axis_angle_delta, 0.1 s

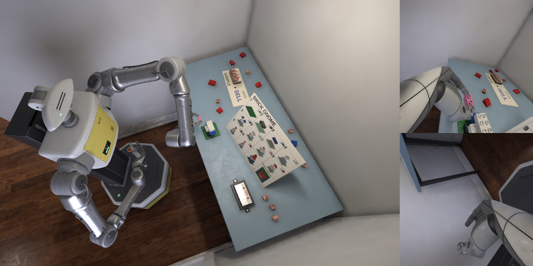R 141 90 719, -55 76 34, 21 52 -83, 26, tips 14 21 134, 16 81 135, 7 47 80, -11 44 71. L 557 200 899, 69 39 -61, 51 -86 2, 15, tips 15 -29 134, 17 -71 135, 7 -49 68, -11 -46 60. Base. Camera 670 -352 1959, -8 40 -91, 99 9 -5

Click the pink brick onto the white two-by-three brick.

right position: 0.0 0.0 0.0; rotation: -0.99 -0.15 -0.06 0.1; gripper: 2.6; thumb: 0.0 0.0 0.0; index: 0.0 0.0 0.0; middle: 0.0 0.0 0.0; ring: 0.0 0.0 0.0
left position: 2.2 -3.2 -0.4; rotation: -0.13 -0.08 -0.99 3.6; gripper: 0.0; thumb: 0.1 -1.5 -0.4; index: 0.1 1.3 -0.4; middle: 0.0 0.1 0.1; ring: 0.0 0.0 0.0
base: 0.0 0.0 0.0
